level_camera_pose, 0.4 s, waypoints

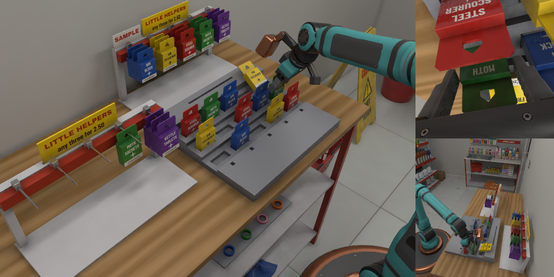R 249 774 1109, -30 91 29, -69 0 -72, 69. Camera 854, 1 68 74, 100 -2 0
R562693527470591529431500428069

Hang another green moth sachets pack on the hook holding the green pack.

R562695528
